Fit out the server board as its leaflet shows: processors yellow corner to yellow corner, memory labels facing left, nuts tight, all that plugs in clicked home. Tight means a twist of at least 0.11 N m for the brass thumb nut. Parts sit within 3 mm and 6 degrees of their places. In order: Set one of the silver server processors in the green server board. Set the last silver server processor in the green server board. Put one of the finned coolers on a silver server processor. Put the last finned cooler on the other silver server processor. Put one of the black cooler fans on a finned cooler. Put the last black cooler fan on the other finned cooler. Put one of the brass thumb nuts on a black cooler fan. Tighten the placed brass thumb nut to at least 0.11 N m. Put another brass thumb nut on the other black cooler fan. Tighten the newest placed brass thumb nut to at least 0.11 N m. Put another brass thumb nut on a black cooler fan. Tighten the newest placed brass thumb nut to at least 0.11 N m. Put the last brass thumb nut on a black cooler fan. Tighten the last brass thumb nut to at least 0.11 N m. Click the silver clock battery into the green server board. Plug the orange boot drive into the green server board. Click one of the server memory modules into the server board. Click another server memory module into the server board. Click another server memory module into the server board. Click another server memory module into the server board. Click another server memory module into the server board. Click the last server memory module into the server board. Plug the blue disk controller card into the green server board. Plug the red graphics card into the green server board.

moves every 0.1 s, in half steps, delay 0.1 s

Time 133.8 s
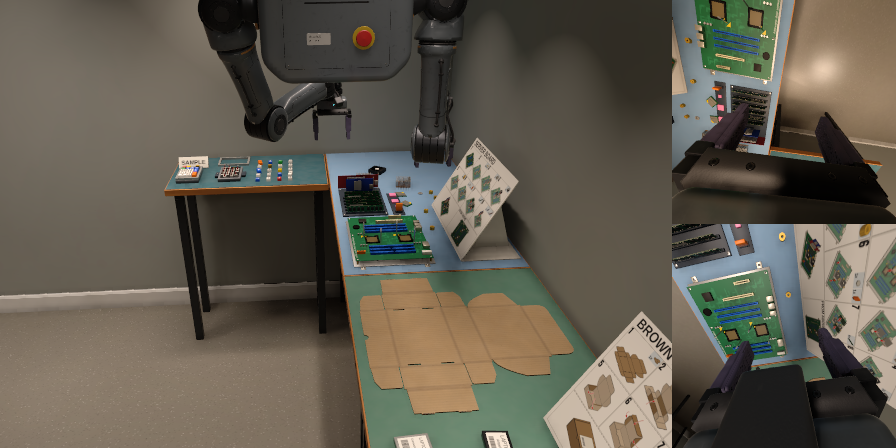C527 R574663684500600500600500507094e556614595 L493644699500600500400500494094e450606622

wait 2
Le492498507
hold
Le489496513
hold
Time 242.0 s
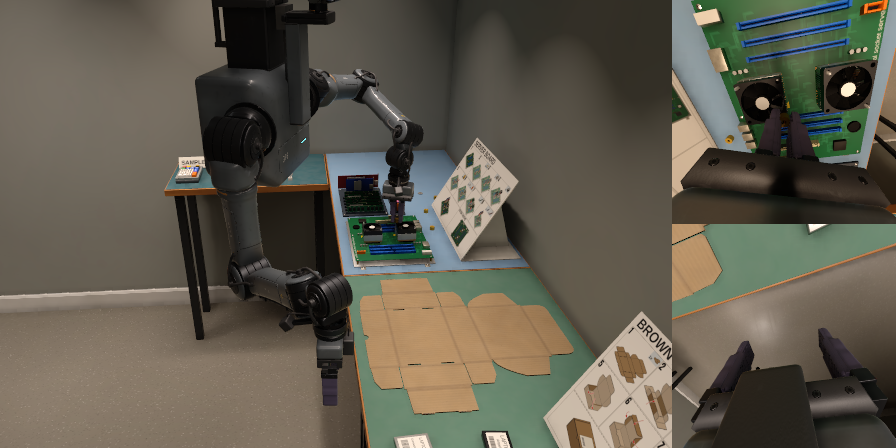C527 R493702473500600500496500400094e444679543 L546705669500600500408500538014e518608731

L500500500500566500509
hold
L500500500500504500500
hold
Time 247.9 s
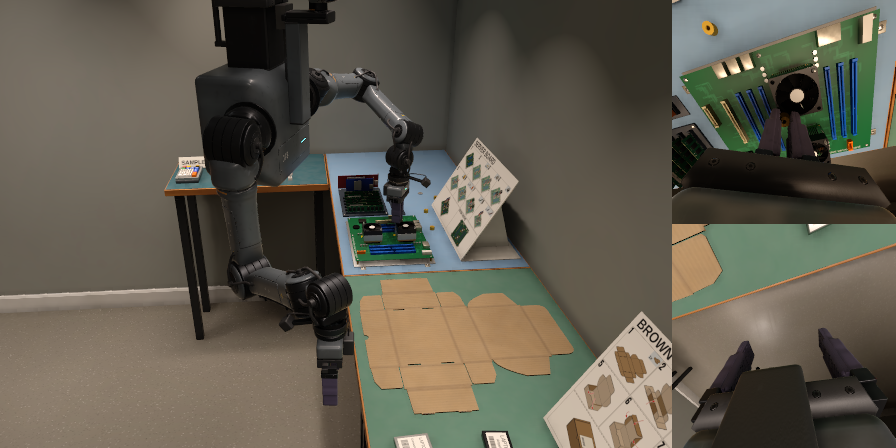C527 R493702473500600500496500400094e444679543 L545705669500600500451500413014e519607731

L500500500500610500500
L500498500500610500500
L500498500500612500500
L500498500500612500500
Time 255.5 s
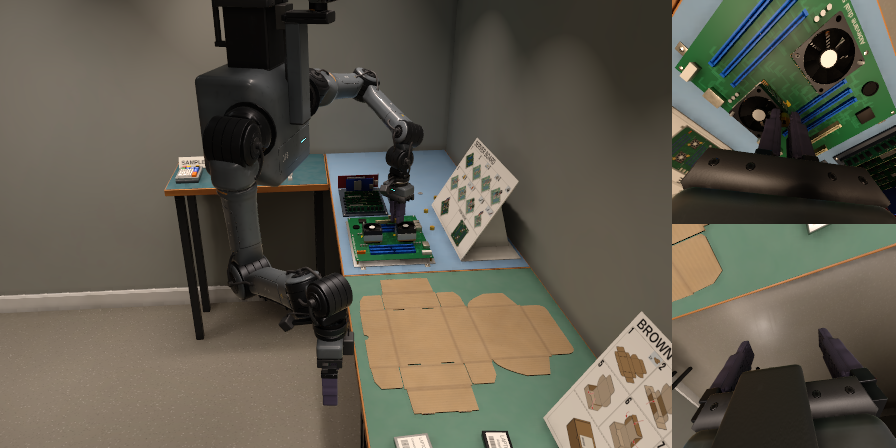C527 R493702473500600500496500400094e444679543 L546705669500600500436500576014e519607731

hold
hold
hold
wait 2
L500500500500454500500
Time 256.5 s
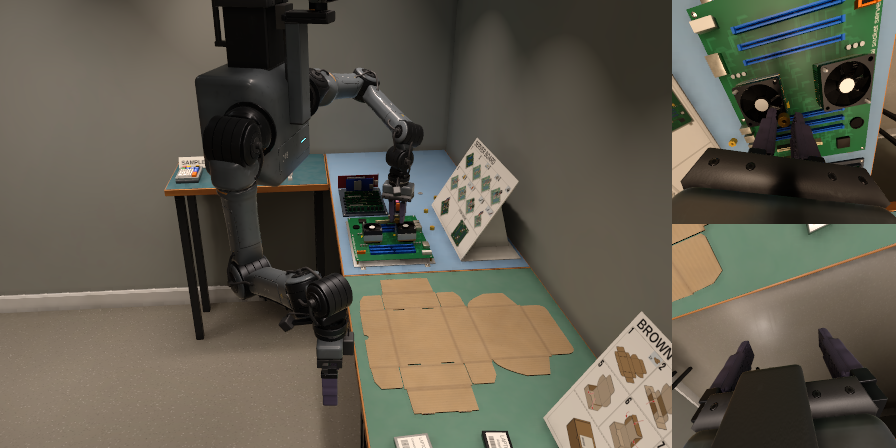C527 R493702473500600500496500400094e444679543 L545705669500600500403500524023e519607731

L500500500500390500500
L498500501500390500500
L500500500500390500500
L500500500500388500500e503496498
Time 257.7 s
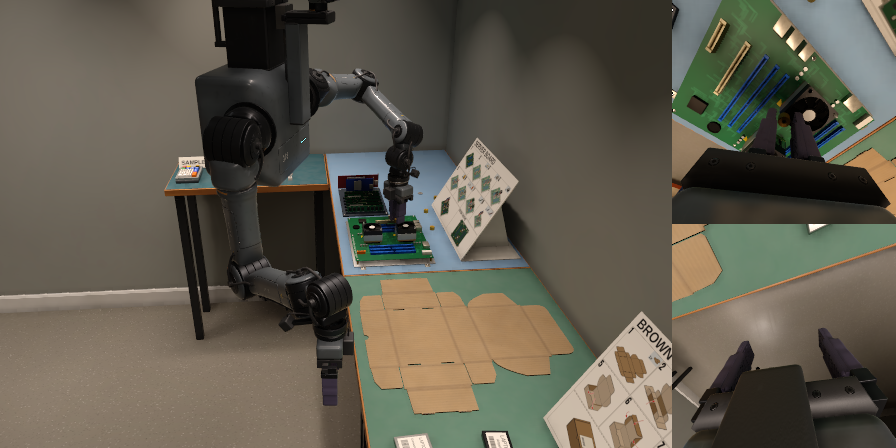C527 R493702473500600500496500400094e444679543 L545705669500600500566500425023e518608731

L500500500500390500500
L500500500500390500500e502496499
L500500500500390500500
L502500499500390500500
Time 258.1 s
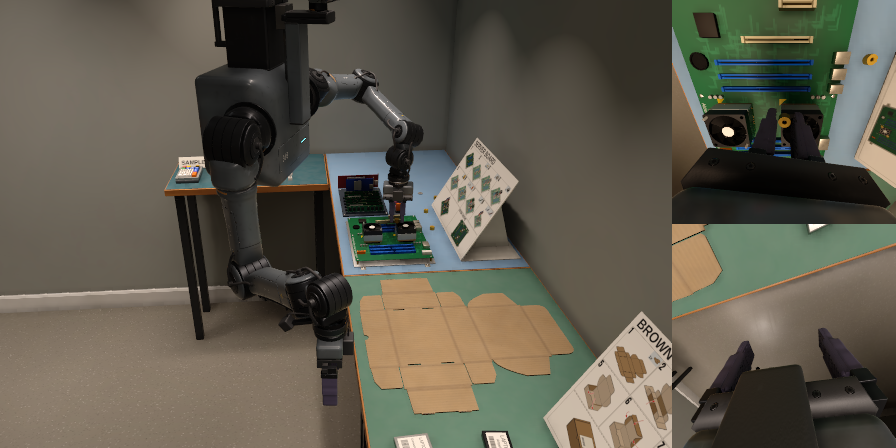C527 R493702473500600500496500400094e444679543 L545705669500600500600500499023e518608731

L500500500500390500500
L500500500500390500500
L500500500500390500500
L500500500500390500500
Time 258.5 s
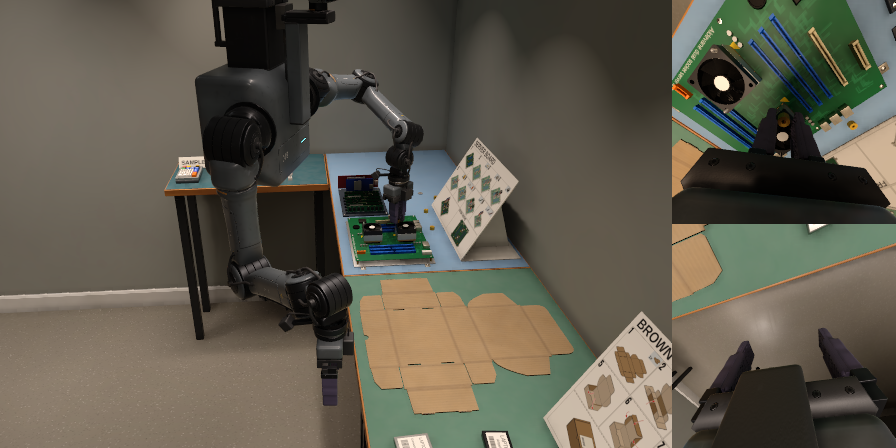C527 R493702473500600500496500400094e444679543 L546705669500600500568500574023e518608731

L500500500500396500486
L499500498500436500500
hold
L500500500500498500500
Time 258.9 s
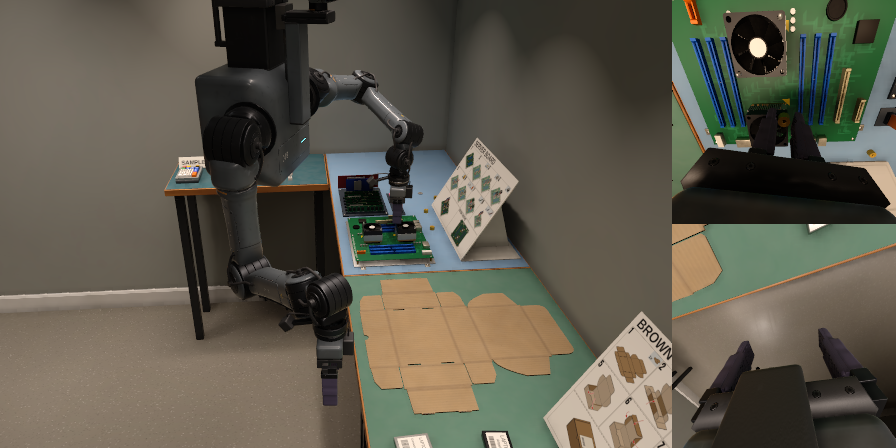C527 R493702473500600500496500400094e444679543 L546705669500600500514500599023e518609731

hold
hold
hold
hold
L500500500500546500500
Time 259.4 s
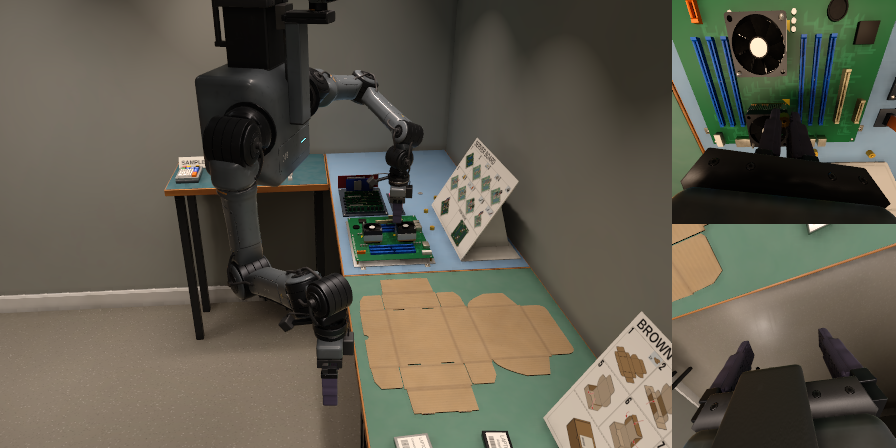C527 R493702473500600500496500400094e444679543 L546705669500600500514500599014e518609731

L500500500500594500500
L500500500500608500500e504492500
L500500500500610500500
L500500500500610500500
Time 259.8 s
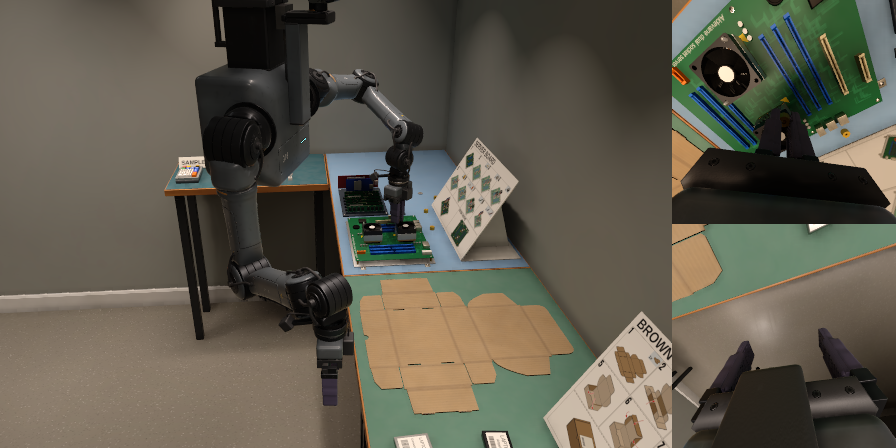C527 R493702473500600500496500400094e444679543 L546705669500600500572500569014e518608731

L500500500500610500500
L500500500500610500500
L500500500500610500500
L500500500500610500500
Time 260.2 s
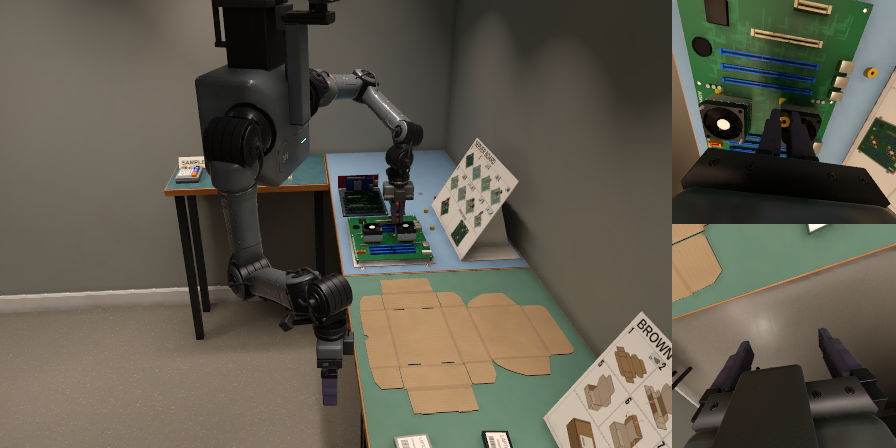C527 R493702473500600500496500400094e444679543 L546705669500600500600500492014e518608731

L500500500500610500500
L500500500500610500500
L500500500500610500500
L500500500500610500500
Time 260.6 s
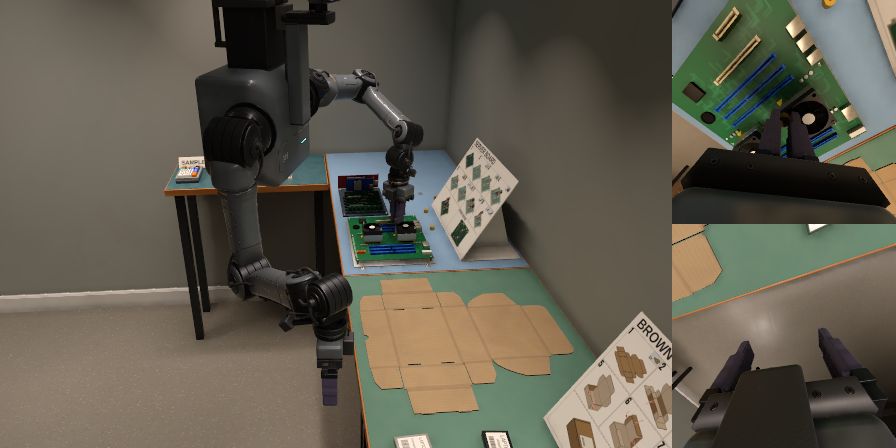C527 R493702473500600500496500400094e444679543 L545705669500600500561500420014e518608731

L500500500500610500500e504490500
L500500500500610500500
L500500500500610500500
L500500500500610500500
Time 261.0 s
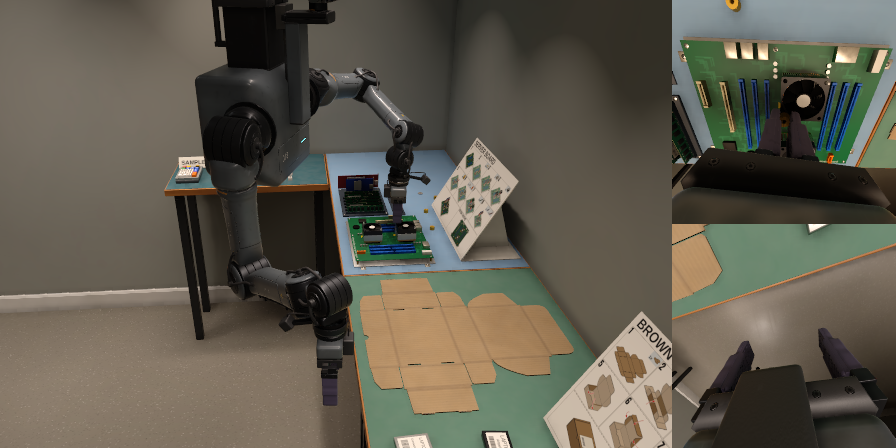C527 R493702473500600500496500400094e444679543 L545705669500600500481500402014e519607731

L500500500500610500500
L500500500500610500500
L500500500500610500500
L500500500500610500500
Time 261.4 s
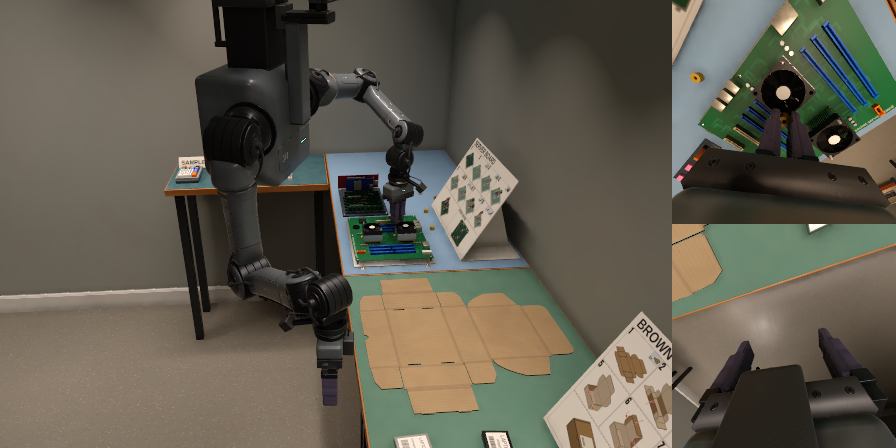C527 R493702473500600500496500400094e444679543 L545705669500600500414500449014e519607731

L500500500500610500500
L500500500500610500500
L500500500500612500500
L500500500500612500500
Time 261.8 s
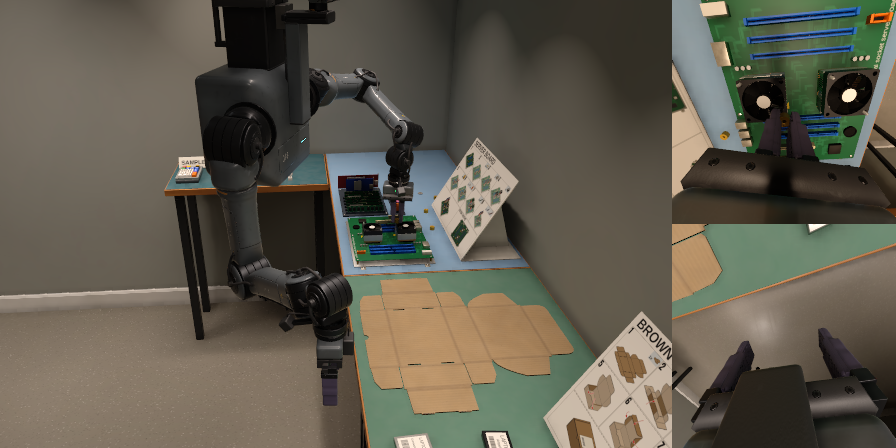C527 R493702473500600500496500400094e444679543 L546705669500600500405500530014e519607731

L500498500500602500510
L500498500500562500509e503492501
L500498500500522500500
hold
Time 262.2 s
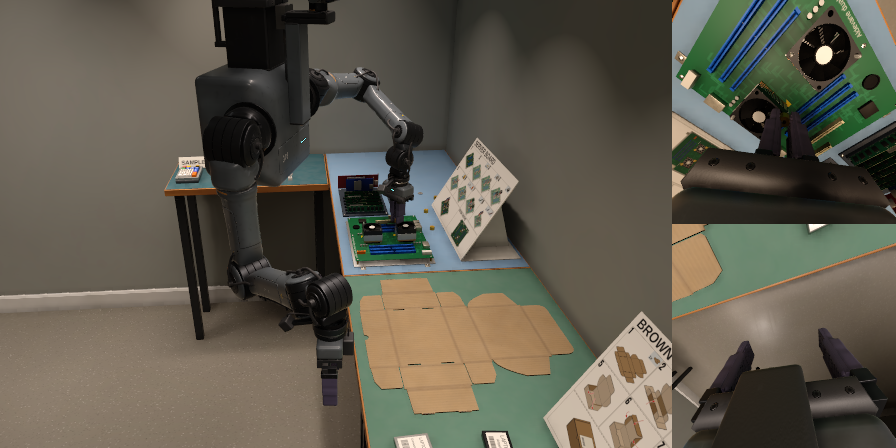C527 R493702473500600500496500400094e444679543 L546705669500600500438500579014e519607731

hold
hold
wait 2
L500502500500454500500
L500502500500406500500
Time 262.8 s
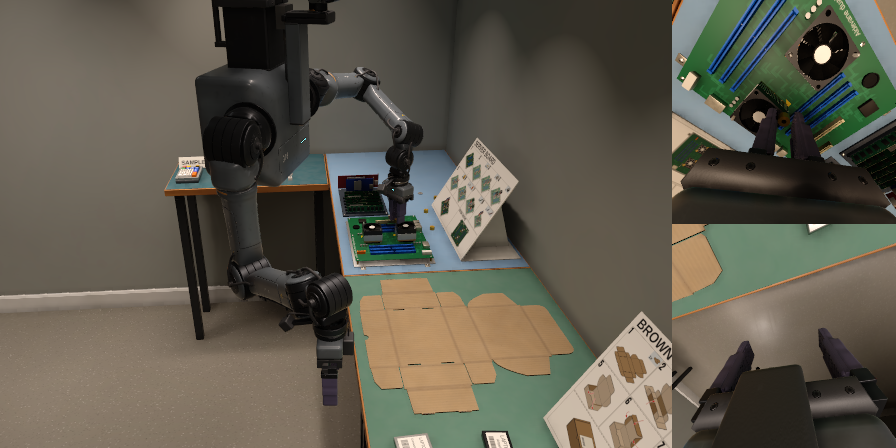C527 R493702473500600500496500400094e444679543 L546705669500600500438500579023e519607731

L500500500500390500500
L500500500500390500500
L500500500500390500500
L500500500500390500500
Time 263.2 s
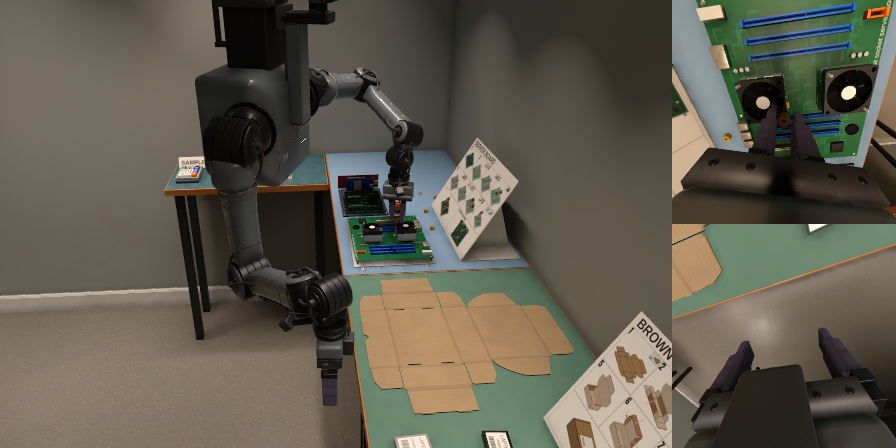C527 R493702473500600500496500400094e444679543 L546705669500600500401500513023e519607731

L498500501500390500500
L500500500500390500500
L500500500500390500500
L500500500500390500500e502496499
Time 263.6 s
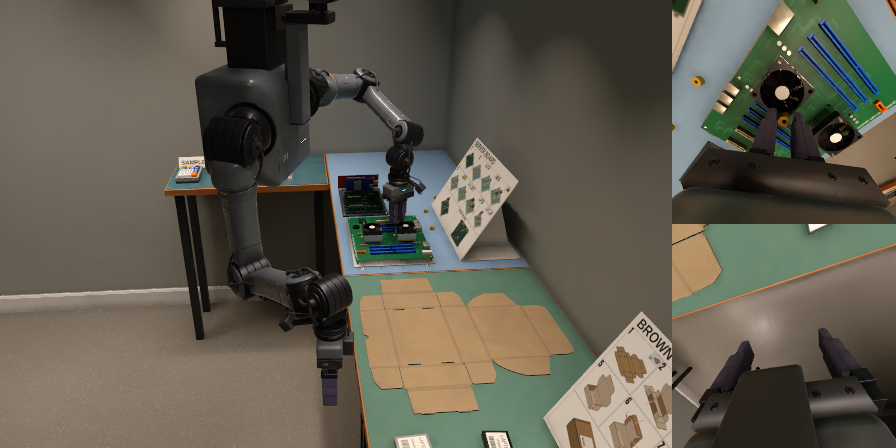C527 R493702473500600500496500400094e444679543 L546705669500600500424500435023e519608731

L500500500500390500500
L500500500500390500500
L500500500500390500500
L500500500500390500500
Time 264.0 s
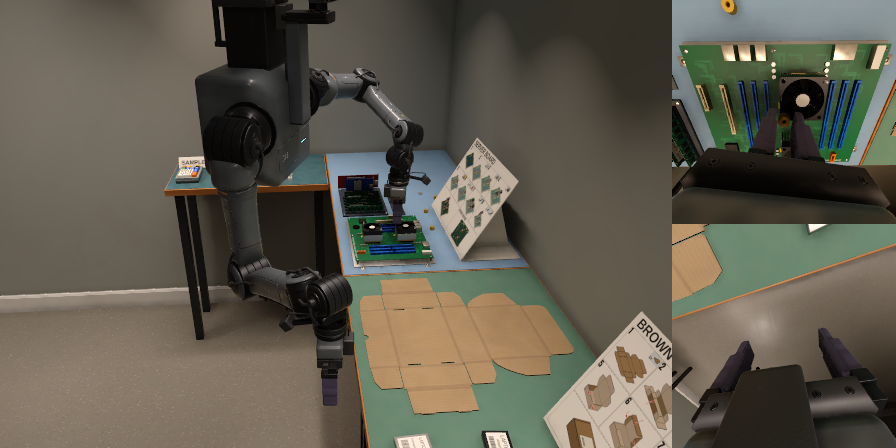C527 R493702473500600500496500400094e444679543 L546705669500600500498500400023e519607731

L500500500500390500500
L500500500500390500500
L500502500500390500500
L500500500500390500500
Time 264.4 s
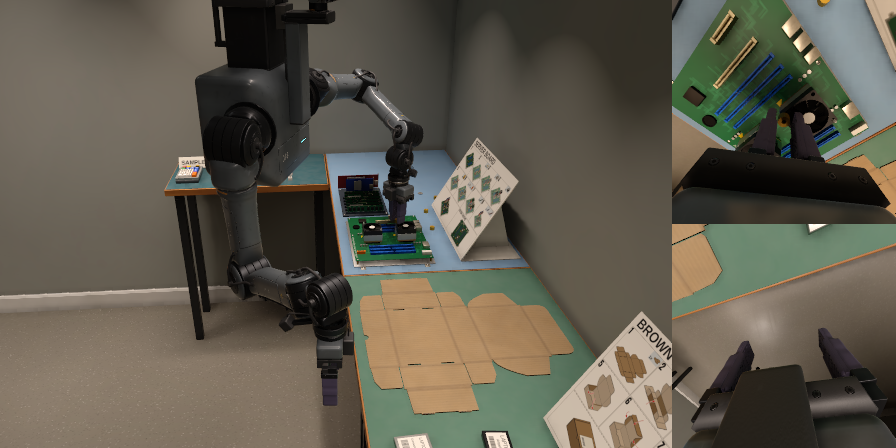C527 R493702473500600500496500400094e444679543 L546705669500600500573500432023e518608731

L500500500501390502500e504496500
L500500500501390502500
L502500499500390500500
L498500501500390500500
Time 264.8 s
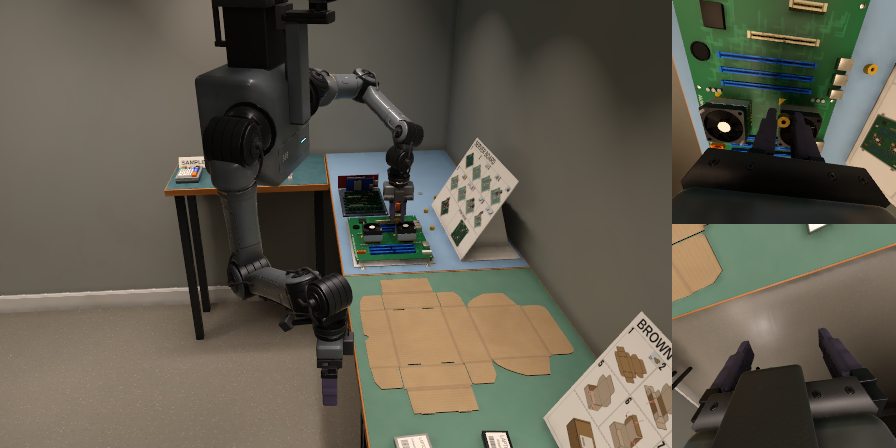C527 R493702473500600500496500400094e444679543 L546705669500600500600500509023e519608731

L498500501500390500500
L500500500500390500500
L499500498500390500500
L500500500500398500486
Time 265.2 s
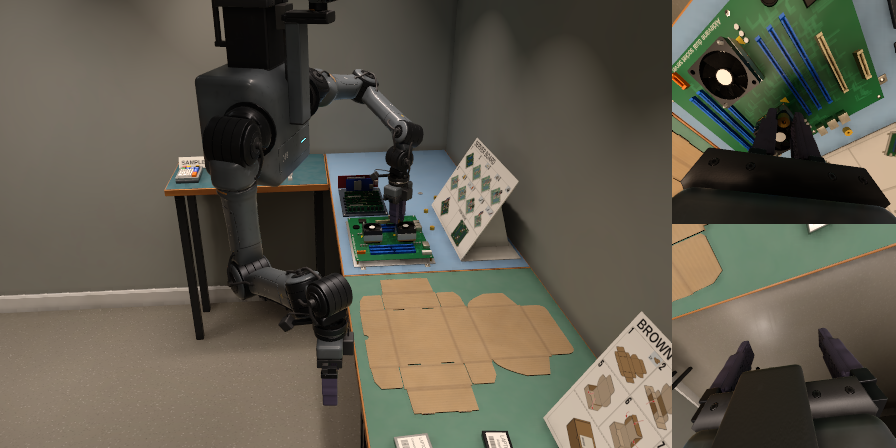C527 R493702473500600500496500400094e444679543 L545705669500600500559500580023e518608731

L500500500500436500500
L500500500500478500500
hold
L500500500500500500500
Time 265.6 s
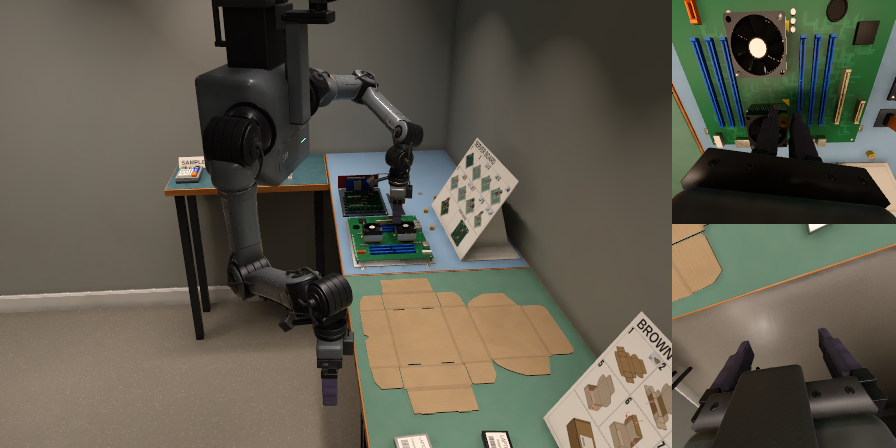C527 R493702473500600500496500400094e444679543 L545705669500600500514500599014e518609731

hold
L500500500500500500494
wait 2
L500500500500546500500
L500500500500594500500
L500500500500610500500
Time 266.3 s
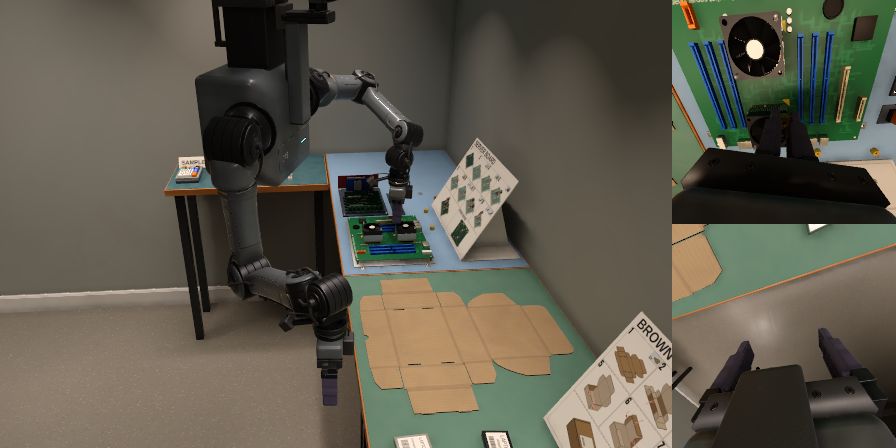C527 R493702473500600500496500400094e444679543 L545705669500600500528500596014e518609731

L500500500500610500500e505494497
L500500500500610500500
L500500500500610500500
L500500500500610500500
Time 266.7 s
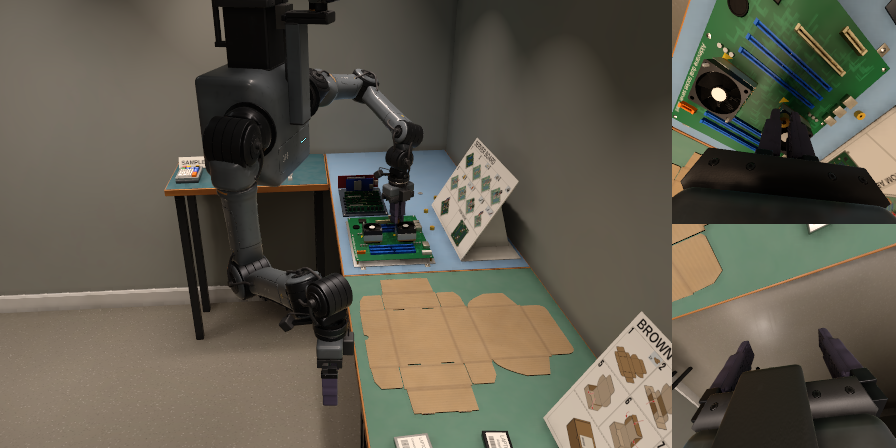C527 R493702473500600500496500400094e444679543 L545706669500600500590500543014e518608731

L500500500500610500500
L500500500500610500500
L500500500500610500500
L500500500500610500500
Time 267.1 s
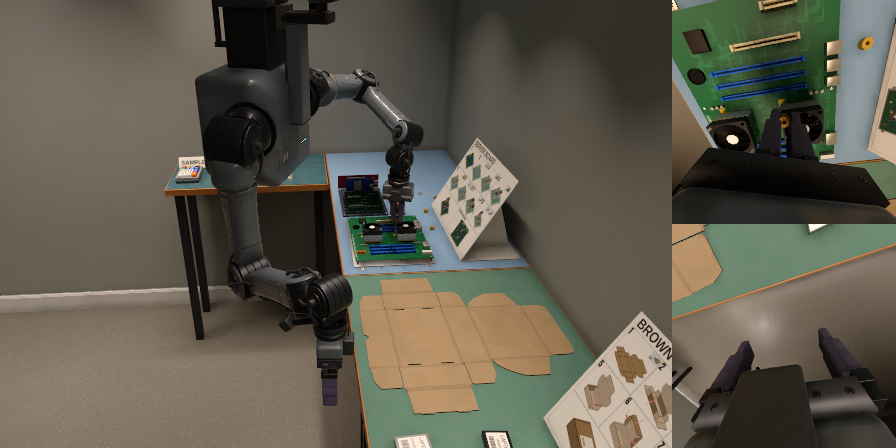C527 R493702473500600500496500400094e444679543 L546706669500600500592500462014e518608731

L500500500500610500500
L500500500500610500500
L500500500500612500500e503496498
L500500500500612500500
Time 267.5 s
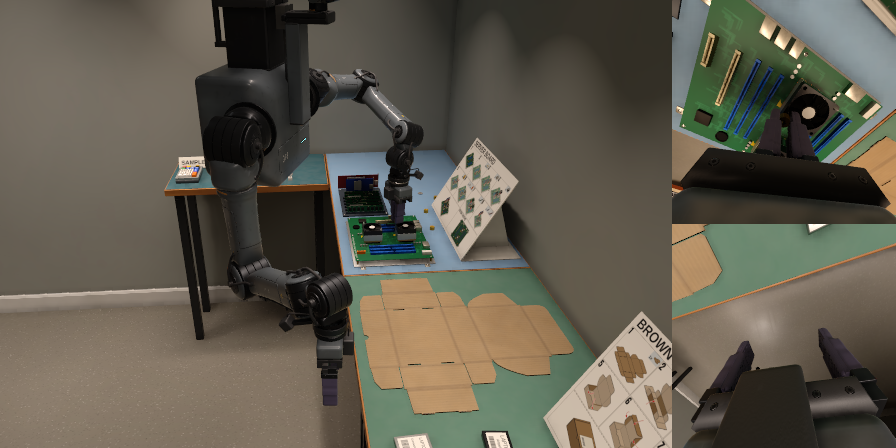C527 R493702473500600500496500400094e444679543 L546706669500600500533500406014e518608731

L500500500500610500500
L500500500500610500500
L498500501500610500500
L498500501500612500500
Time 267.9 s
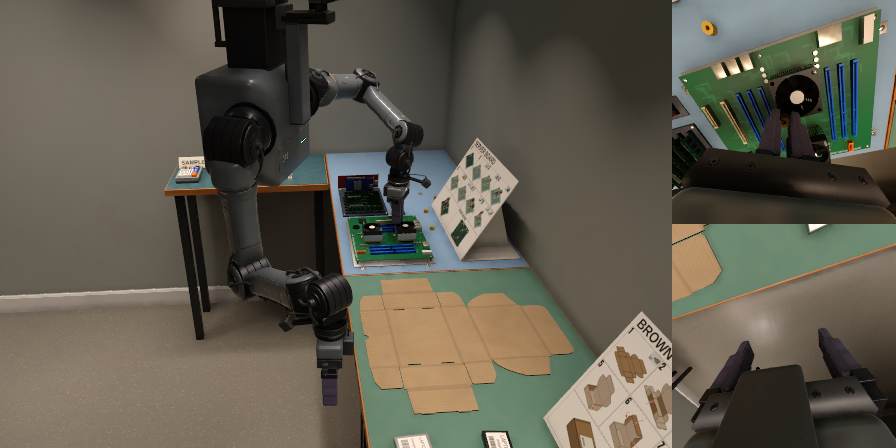C527 R493702473500600500496500400094e444679543 L546706669500600500452500412014e519608731

L500500500500612500500
L500500500500612500500e504492500
L500500500500610500500
L500500500500610500500
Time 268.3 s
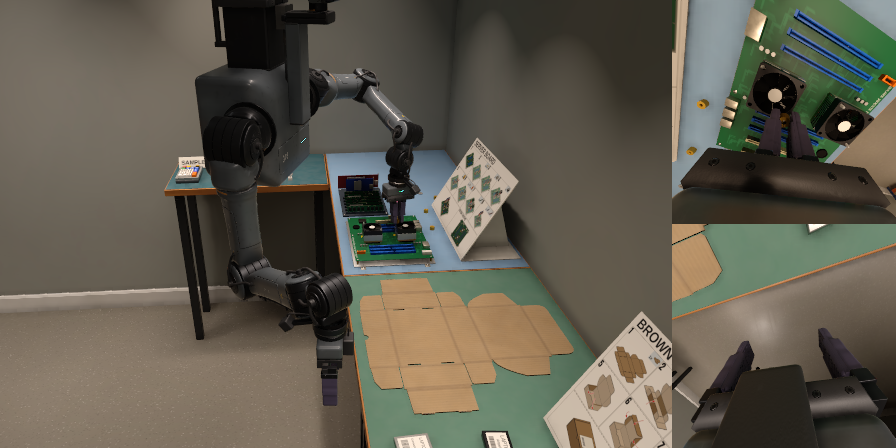C527 R493702473500600500496500400094e444679543 L546706669500600500402500478014e519607731

L500500500500612500500
L500500500500614500500
L500500500500606500510
L500500500500566500509
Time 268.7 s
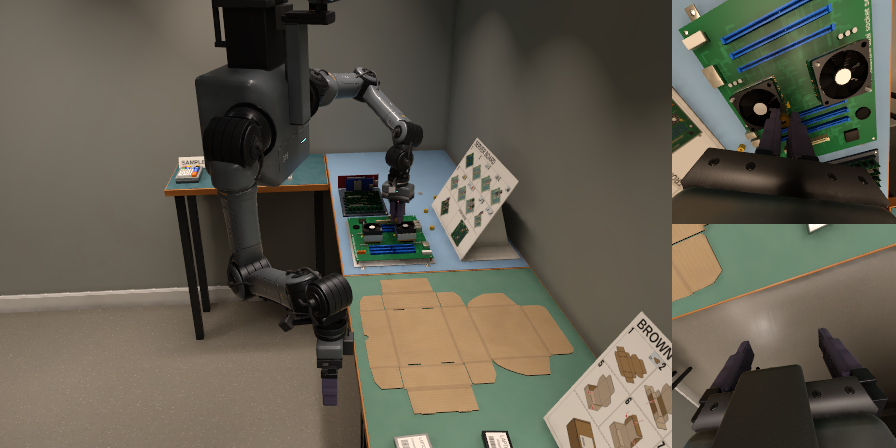C527 R493702473500600500496500400094e444679543 L545706669500600500418500558015e519607731

L500500500500524500500
hold
hold
hold
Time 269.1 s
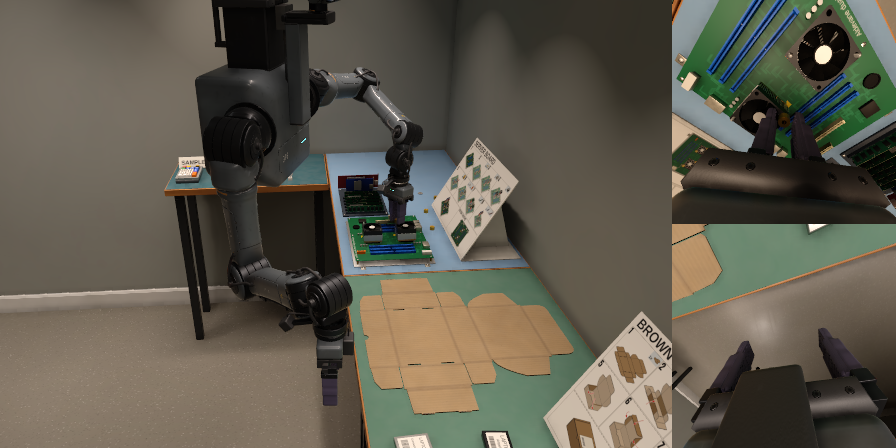C527 R493702473500600500496500400094e444679543 L545706669500600500438500579024e519607731

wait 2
L500500500500454500500e503494498
L500500500500408500500
L502500499500392500500
L500500500500392500500
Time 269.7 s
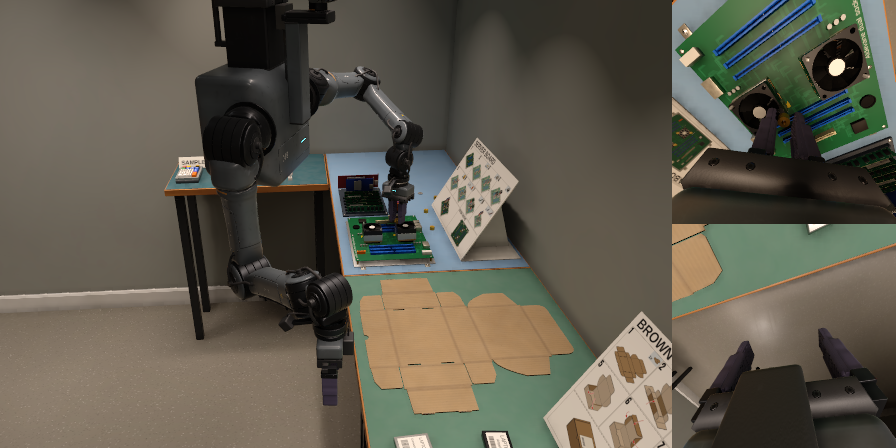C527 R493702473500600500496500400094e444679543 L546706669500600500410500544024e519606731

L500500500500392500500
L500500500500390500500
L500500500500390500500
L500500500500392500500
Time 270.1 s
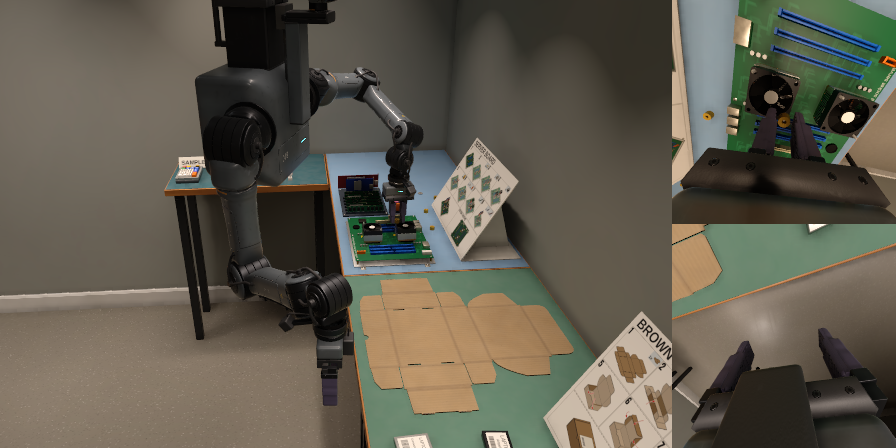C527 R493702473500600500496500400094e444679543 L545706669500600500404500473024e519607731

L500500500500392500500
L500500500500390500500
L500500500500392500500e503496498
L498500501500400500485
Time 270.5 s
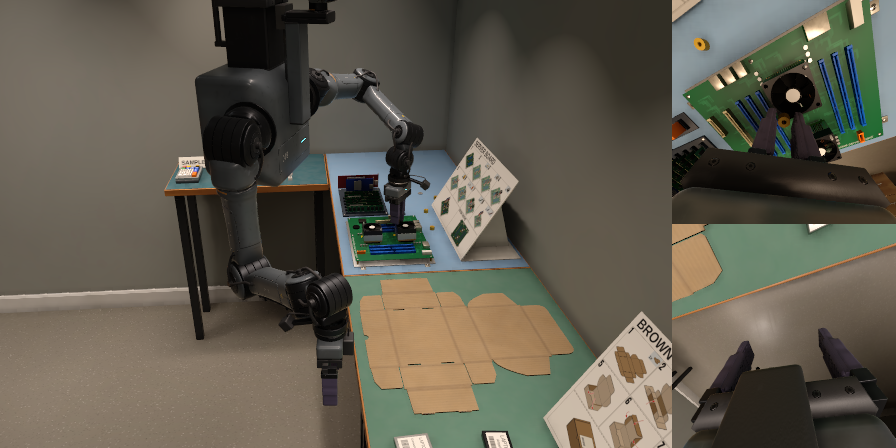C527 R493702473500600500496500400094e444679543 L546706669500600500455500411024e519608731

L500498500500438500500
L500500500500478500500
hold
hold
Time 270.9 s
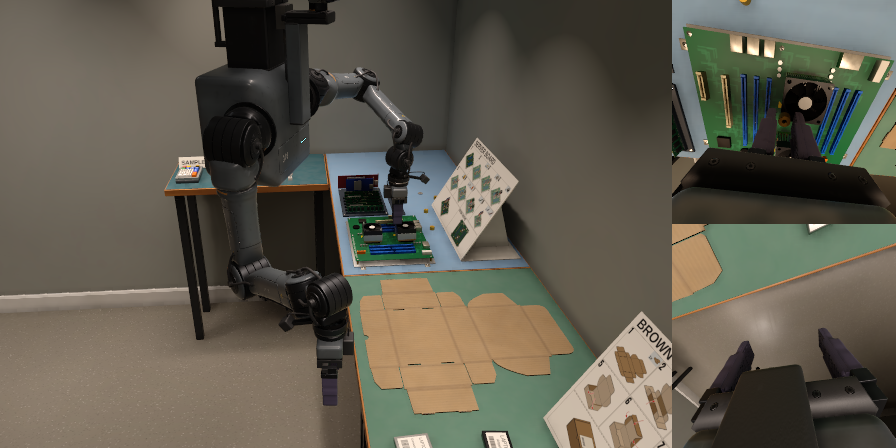C527 R493702473500600500496500400094e444679543 L545706669500600500502500400019e519607731

hold
hold
L500500500500500500494
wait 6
L500500500500546500500
L500500500500592500500
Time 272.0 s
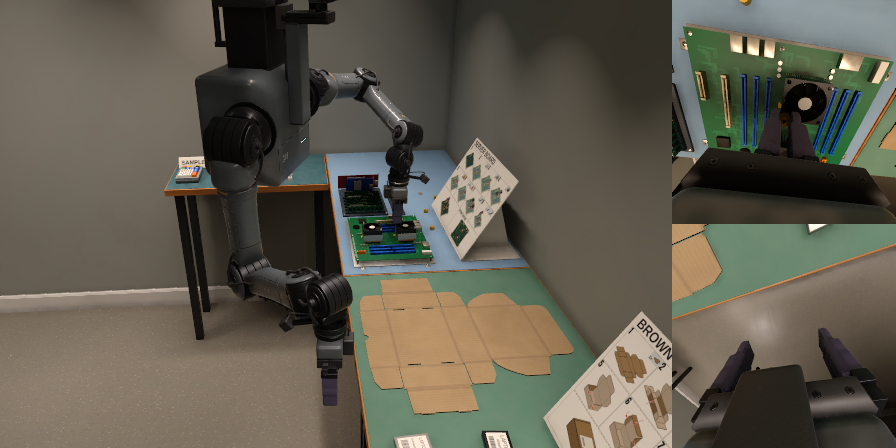C527 R493702473500600500496500400094e444679543 L545706669500600500498500400015e519607731

L500500500500608500500
L500500500500610500500
L500500500500612500500
L500500500500610500500
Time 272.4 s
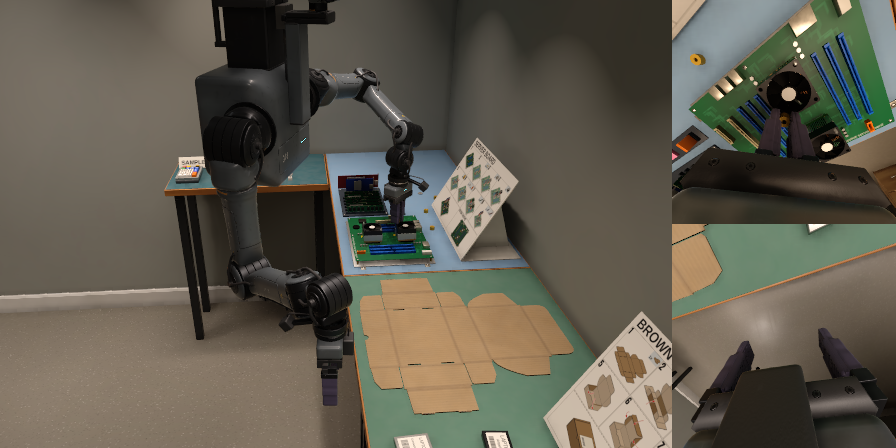C527 R493702473500600500496500400094e444679543 L545706669500600500426500433014e519607731

L500500500500610500500
L500500500500610500500
L500500500500610500500e503492501
L500500500500610500500
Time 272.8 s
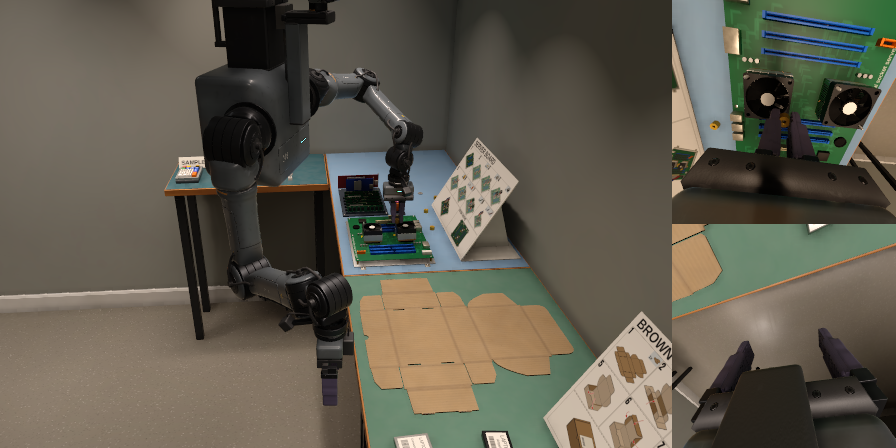C527 R493702473500600500496500400094e444679543 L546706669500600500400500509014e519607731

L500500500500612500500
L500500500500604500510
L500500500500564500508
hold
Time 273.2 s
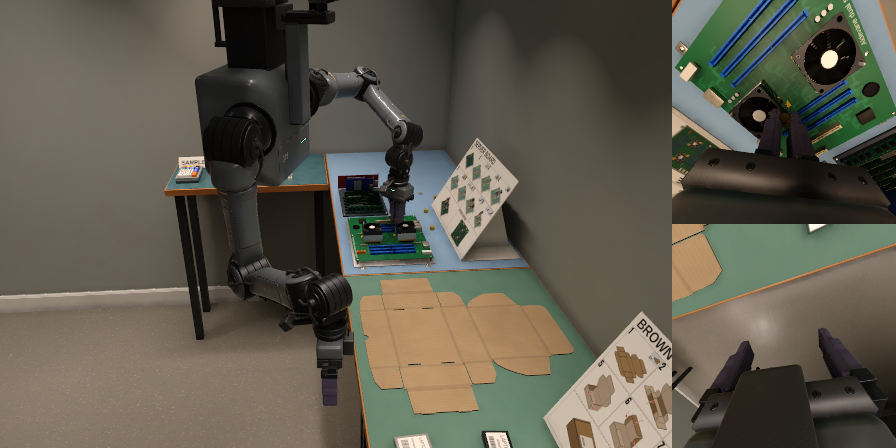C527 R493702473500600500496500400094e444679543 L545706669500600500435500576014e519606731

hold
hold
hold
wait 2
L501468502
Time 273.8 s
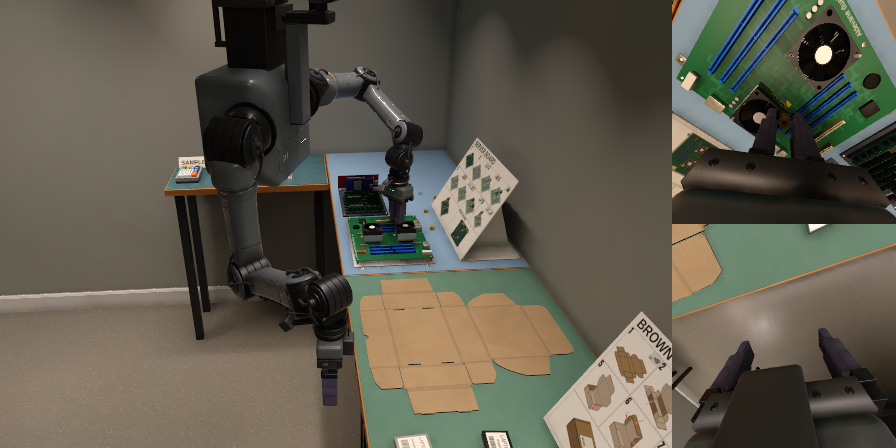C527 R493702473500600500496500400094e444679543 L545706669500600500438500579023e519606731

L502438503500494500500
L508438518500470500500
L513452534501446502500
L517470541501432502500
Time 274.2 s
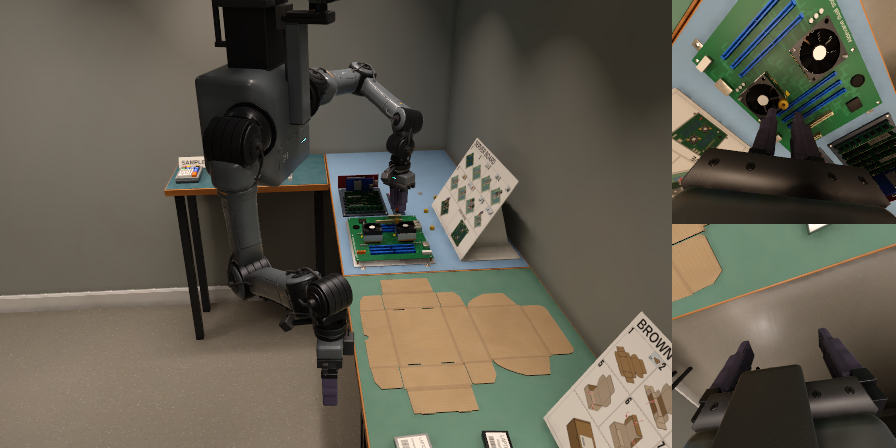C527 R493702473500600500496500400094e444679543 L547694672500600500427500568023e516602733

L519486544500426500500
L519492544500426500500
L517494545500426500500
L519492544500426500500
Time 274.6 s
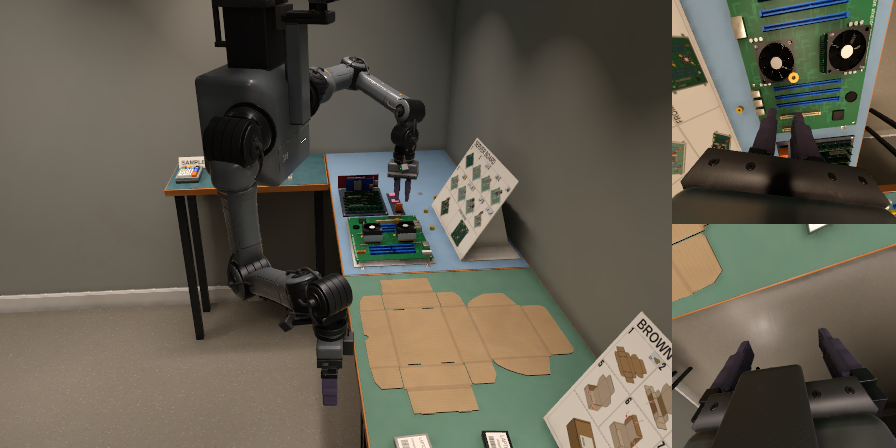C527 R493702473500600500496500400094e444679543 L551691682500600500402500518023e510598736

L519492544500426500500
L518494543500426500500
L518494543500426500500
L518492543500430500500
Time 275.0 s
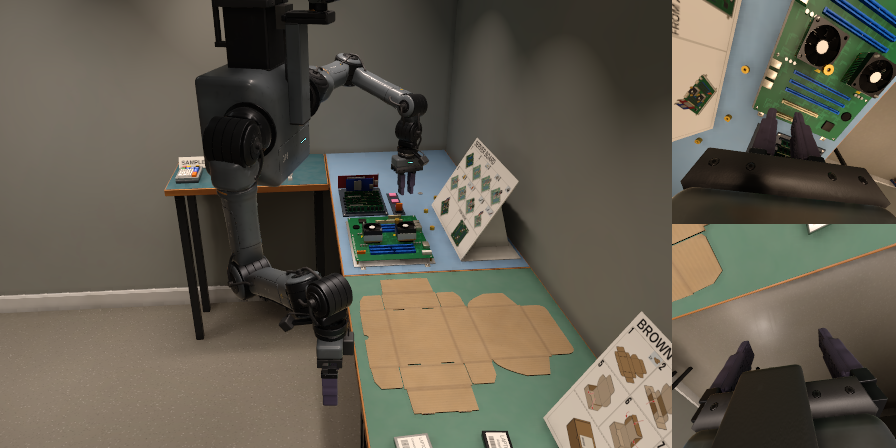C527 R493702473500600500496500400094e444679543 L555689693500600500410500456023e505595739

L517492541500434500500
L514494531500448500500
L509496520502464499500
L503498510502480499500
